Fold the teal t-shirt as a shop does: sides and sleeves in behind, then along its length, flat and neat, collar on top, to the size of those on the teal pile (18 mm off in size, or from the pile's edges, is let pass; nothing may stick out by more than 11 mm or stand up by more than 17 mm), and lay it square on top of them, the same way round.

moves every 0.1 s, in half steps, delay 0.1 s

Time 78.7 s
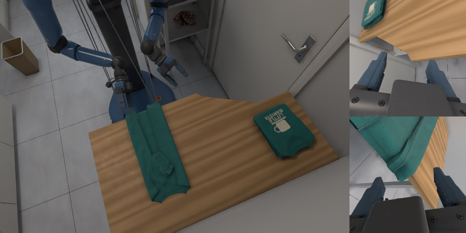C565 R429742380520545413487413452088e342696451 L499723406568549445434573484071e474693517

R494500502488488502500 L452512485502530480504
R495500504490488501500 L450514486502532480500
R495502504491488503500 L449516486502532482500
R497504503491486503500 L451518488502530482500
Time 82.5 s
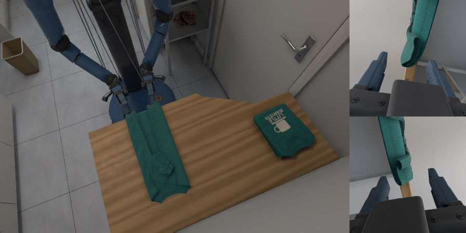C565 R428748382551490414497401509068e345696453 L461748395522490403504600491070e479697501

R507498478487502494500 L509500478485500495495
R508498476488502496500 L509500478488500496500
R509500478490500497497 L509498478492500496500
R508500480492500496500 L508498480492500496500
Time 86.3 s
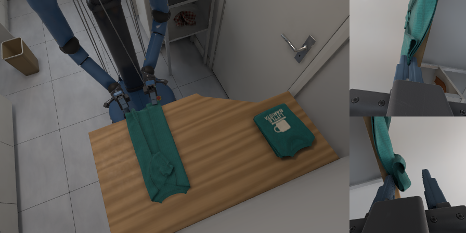C565 R430743374549472418490404526050e357699451 L465747386523500403500600500004e475697501

R501492496
R499494498
hold
hold
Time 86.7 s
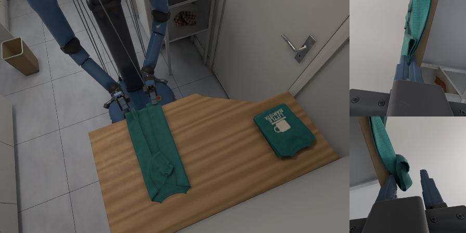C565 R431742373549471418489405528044e358699450 L465747386523500403500600500004e475697501

hold
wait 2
R500504500497500499490
R502506499496500499480
R503506497
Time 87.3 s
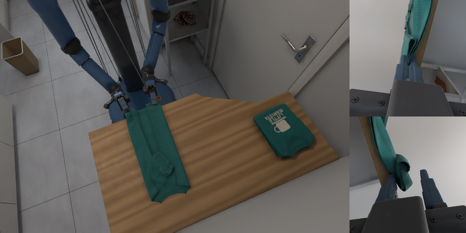C565 R431743373549469418489405529037e360699449 L465747386523500403500600500004e475697501

R502508495497500499477
R502508495
R502508495500500500493
R501510496503500501493
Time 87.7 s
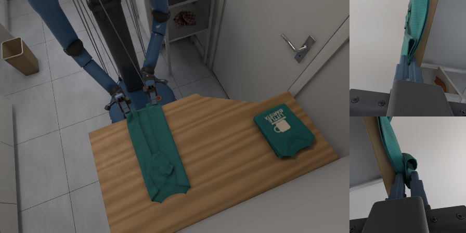C565 R431744372549468419488405530008e363699447 L465747386523500403500600500004e475697501

R501508497500500500495
hold
hold
hold
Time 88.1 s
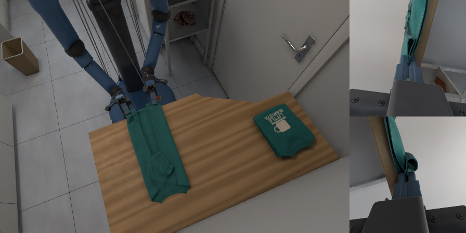C565 R431745371549468419488405530004e365699446 L465747386523500403500600500004e475697501

hold
hold
R495502504512502504500 L500498500503500501500
R493504511525502510500 L500498500505500502500
R491502516532500512500 L500496500507500502500
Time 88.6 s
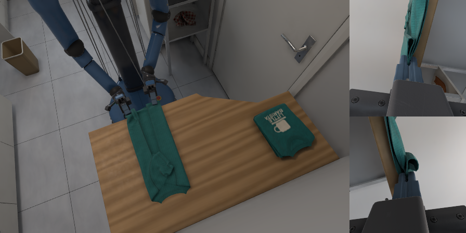C565 R431746372548475416491403524004e358699450 L465747386523501403499600501004e475697502

R491498516532500512500 L498494501510500503500
R491492512532500512500 L500490500515500505500
R496486508534500513500 L502484499520500508500
R499482503534500513500 L503478497522498509500
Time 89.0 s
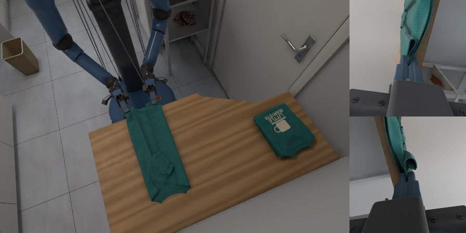C565 R429745375549501413500400499004e344695458 L465745386523511403496599510004e477696506

R502476499532500512500 L502474495524498508500
R502476495527500510500 L502476495522500507500
R502478493524500508500 L503480497517502507500
R501482496522500509500 L501482496515500507500
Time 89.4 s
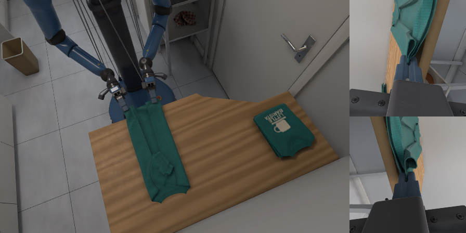C565 R429740374548524416509403477004e339693462 L466740385522528407490596526004e477695511

R502488499515498505500 L499488496510500505500
R503496501505498502500
hold
hold
